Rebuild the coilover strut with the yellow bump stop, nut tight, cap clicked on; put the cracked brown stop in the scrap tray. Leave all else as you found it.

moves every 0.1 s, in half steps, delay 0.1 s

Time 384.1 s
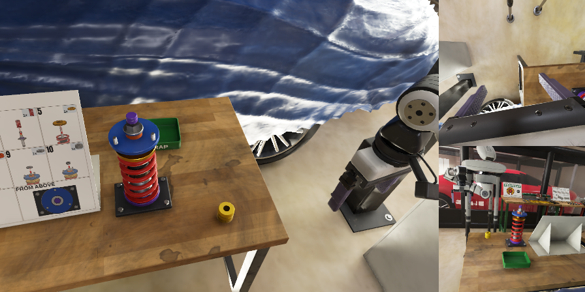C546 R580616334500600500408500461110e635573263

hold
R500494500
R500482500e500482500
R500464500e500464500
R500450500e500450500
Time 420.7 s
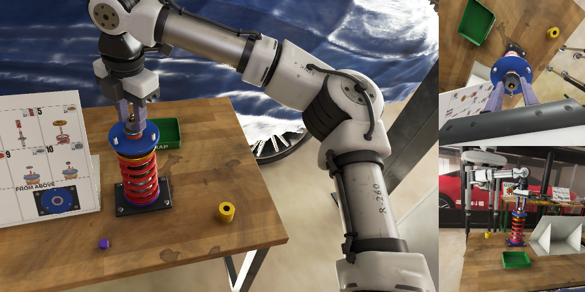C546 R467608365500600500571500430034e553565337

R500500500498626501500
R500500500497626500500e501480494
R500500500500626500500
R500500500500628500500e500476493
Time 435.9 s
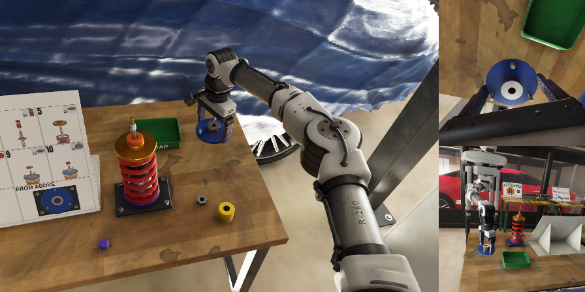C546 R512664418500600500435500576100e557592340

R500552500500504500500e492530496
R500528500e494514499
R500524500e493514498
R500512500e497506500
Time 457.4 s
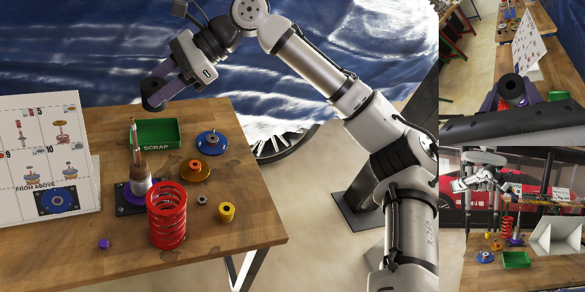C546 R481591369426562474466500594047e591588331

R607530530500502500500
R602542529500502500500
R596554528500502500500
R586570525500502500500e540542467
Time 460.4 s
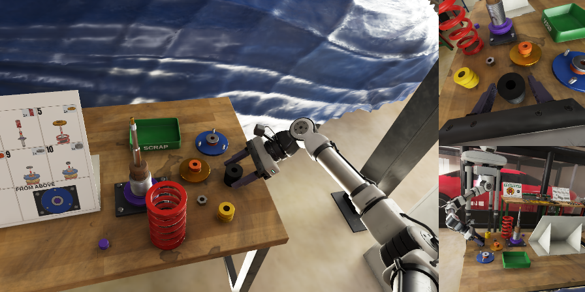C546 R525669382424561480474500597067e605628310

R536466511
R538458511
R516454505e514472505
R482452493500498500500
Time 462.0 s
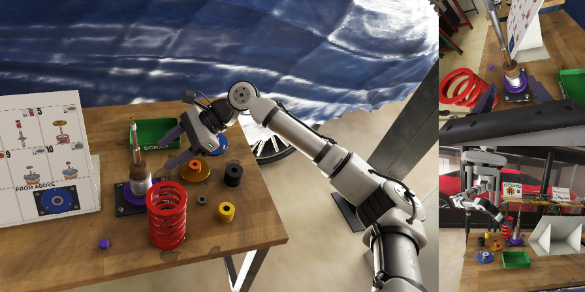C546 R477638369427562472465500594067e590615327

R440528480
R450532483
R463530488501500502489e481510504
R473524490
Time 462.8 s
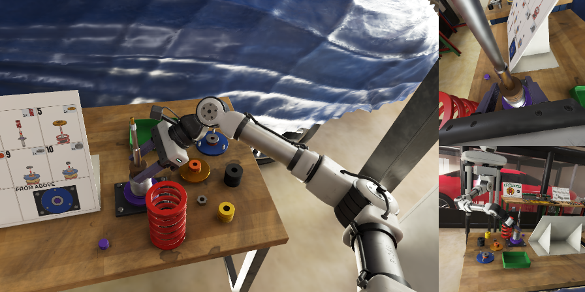C546 R464646364426562473465500594056e583618329

R501500502500500500470
hold
hold
hold
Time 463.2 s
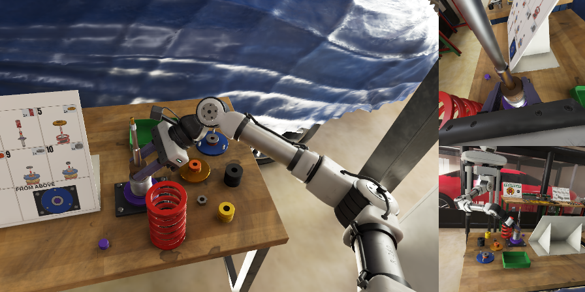C546 R465646364426562472465500594041e583618329

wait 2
R500486500
R500468500500500500500
R500442500
R500426500
R500412500e499452516
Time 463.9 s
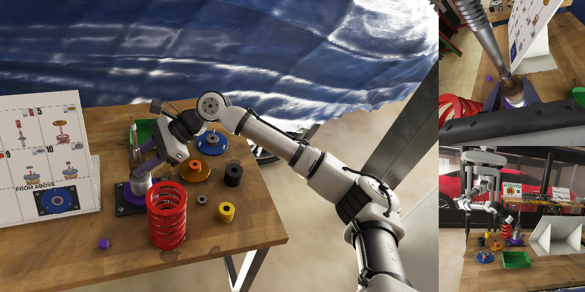C546 R465639364426562472465500594041e583614330

R500406500e501448514
R500402500e496446515
R500404500e497448512
R501404502e494446512
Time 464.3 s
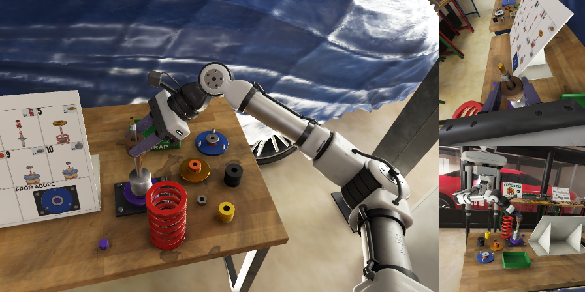C546 R465620364426562473465500594041e583603333

R501406502e491446512
R501408504e490446510
R498412514
R498428541499506498500
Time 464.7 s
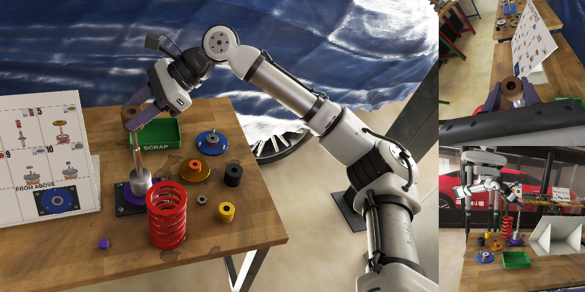C546 R465601365426562473465500594041e581593335

R498452571499512498500
R499482598499518498500
R499504613502522499500
R499526618502524499500
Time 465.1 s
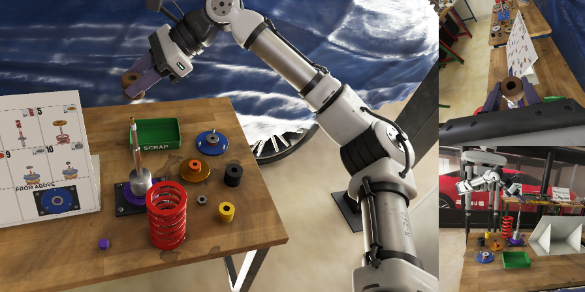C546 R464593380425562478473501596041e573587338

R499542616502524499500
R499564606500526497500
R501578594502526496500
R501592582502528496500e482520503
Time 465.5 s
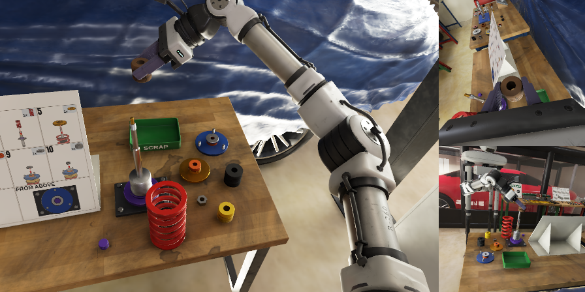C546 R464602401423563490489501599041e564590339

R501602569500530497500e496524501
R502610556500530497500
R501616544500530497500
R501618534500528497500
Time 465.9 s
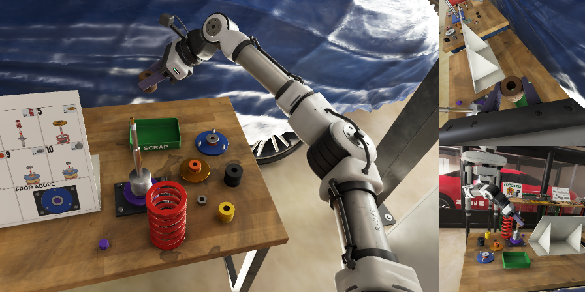C546 R464622414424565505508501600041e563596339

R501618524500526497500
R503614518500524497500e508544491
R501606512500522497500
R503584508502516499500
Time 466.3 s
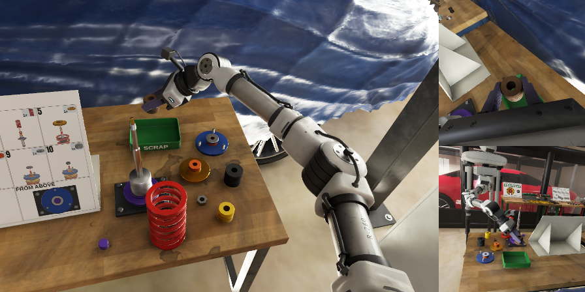C546 R464645419428567518525501597041e564606337

R500558503500510500500
R501530502
hold
hold
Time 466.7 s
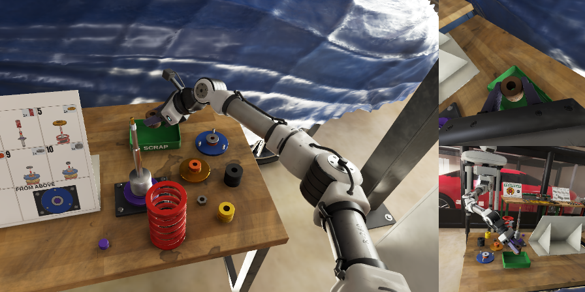C546 R464655420429567523531500595041e564610336

hold
hold
R500522500
R501544502
R504560502
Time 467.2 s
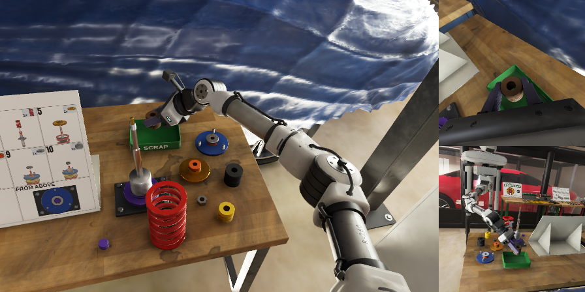C546 R464658420429567523531500595041e563612336

R505554504502502499500
R501542502e492514496
R500530500
R500516500
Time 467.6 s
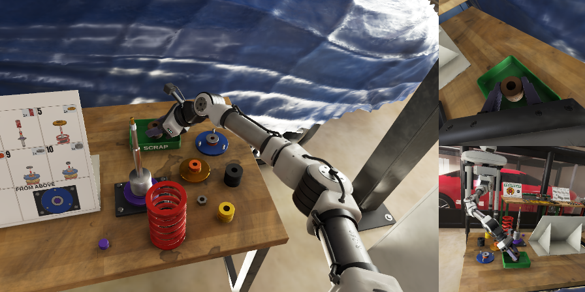C546 R465668420430567524532500595041e561616335

hold
hold
R500500500500500500520
hold
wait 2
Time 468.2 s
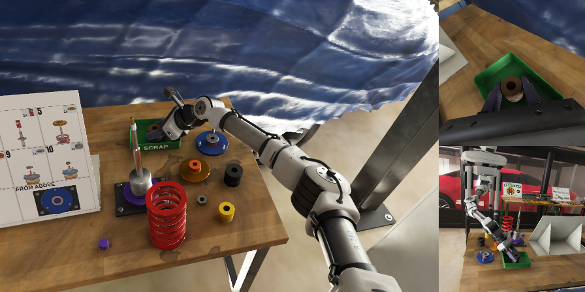C546 R465669420430567524532500595043e561617335

hold
hold
R503498500
R515486494
R530472487
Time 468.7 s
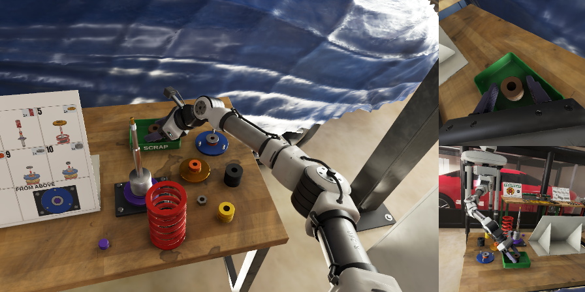C546 R465669420430567524532500595061e563616335

R550456477
R561452465498498501500
R567456445498494501500e599484476
R568464427498490501500e602490466
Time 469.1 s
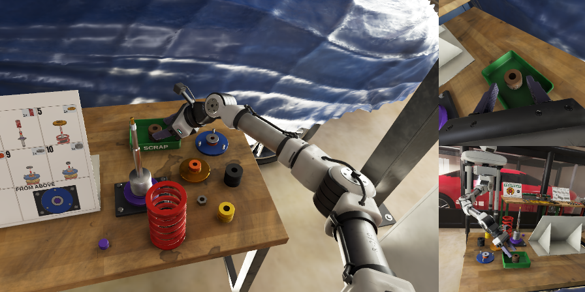C546 R475660415429567524532500595061e579614332

R568472414500486503500e602498456
R568478407500484503507
R570484403500484503500
R571486405500484503500e587518433
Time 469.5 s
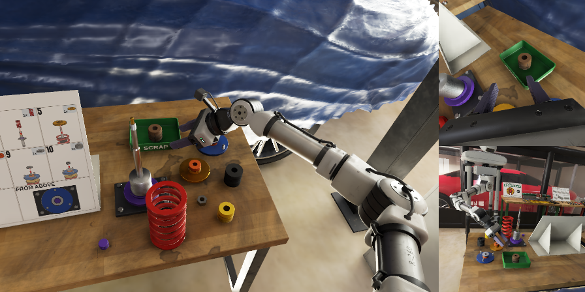C546 R489655398427566518523500597061e599614322

R575490407500484503500e582516429
R575496407500484503500e575518424
R576502408500484503500e569522419
R579504411500486503500e564520415
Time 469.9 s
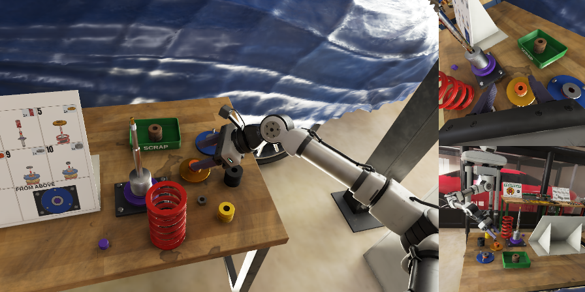C546 R504653380424564511514500599068e615618307

R581508415500486503500e559520411
R582514416500486503500e551522407
R580520423500486503500e540524410
R576522431500486503500e532520416
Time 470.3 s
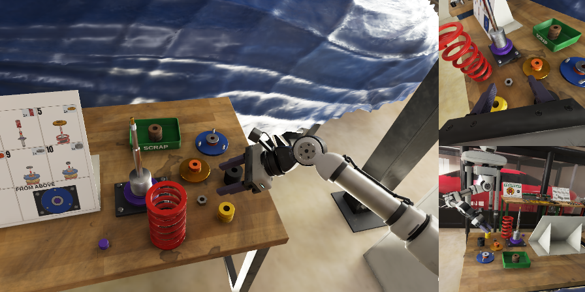C546 R521655364422563504505499600068e626622289

R559522446498488501500
R544516462498492501500
R523510480
hold
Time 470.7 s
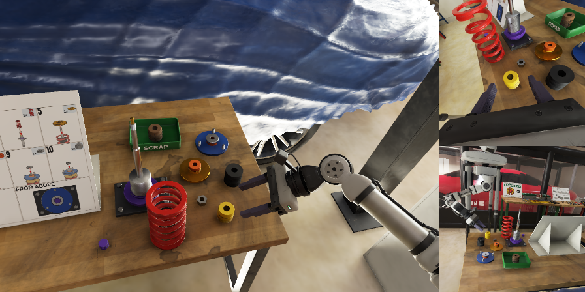C546 R532659354421562499499500600068e629624278

hold
hold
R500500500
hold
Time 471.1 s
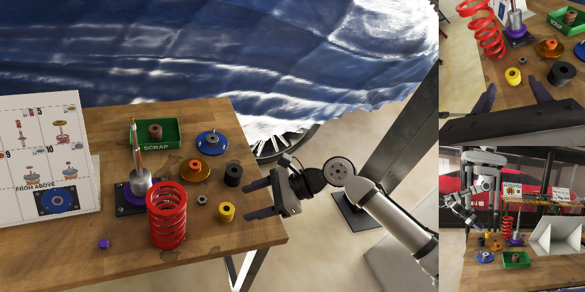C546 R532659353421562499498500600068e629624278

hold
R487512500500500500488
R473524500
R458536501
R457540502
R460534503
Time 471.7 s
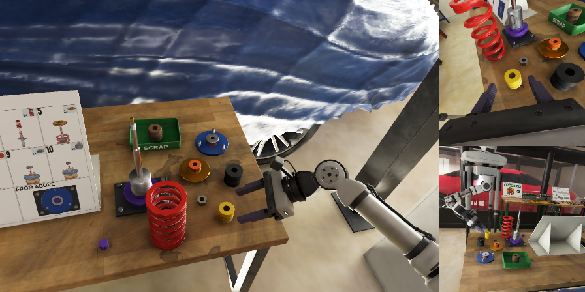C546 R527664354421562498498500600058e626628281

R468528501
R477520502
R483516500
R490508500
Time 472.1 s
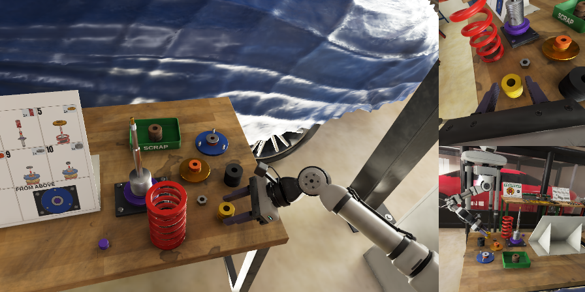C546 R520669354421562498498500600056e624630284

hold
hold
R500500500500498500470
hold
hold
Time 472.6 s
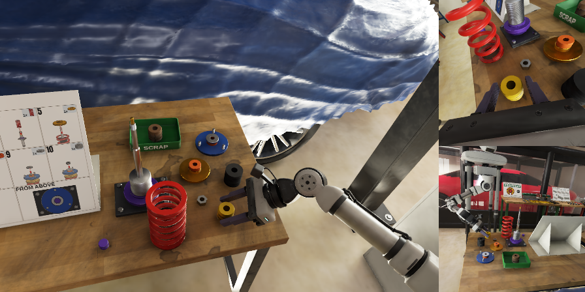C546 R520670354421562498498500600056e623631284

hold
hold
hold
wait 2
R500486500
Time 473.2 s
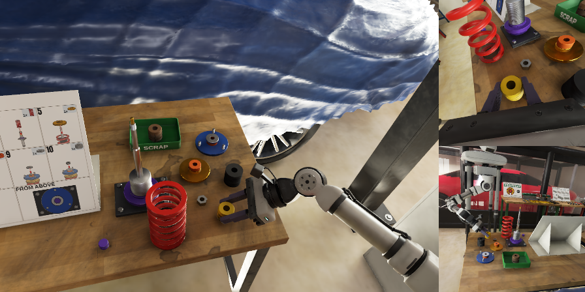C546 R520670354421562498497500600041e623631284

R500468500e509482506
R499444498500498500500e512468513
R496424498500494500500
R493404498500492500500
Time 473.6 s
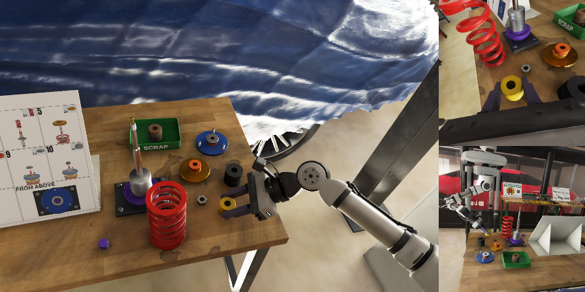C546 R519660354422562497496500600041e625625287

R490394500500490500500
R486388501500490500500e503448538
R480388503501488502500e498444544
R472390503501488502500e490444550
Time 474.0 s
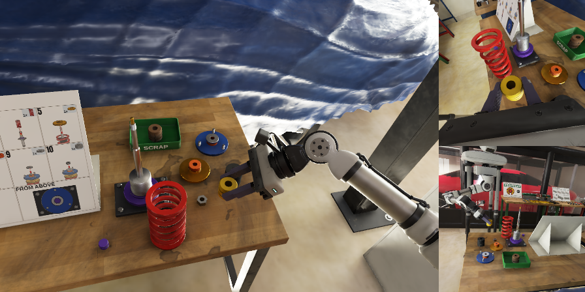C546 R517638354422562492489499599041e625615294

R466392505498488501500e483444555
R458396507498488501500e474442562
R449400508500488500500
R437408512500488500500
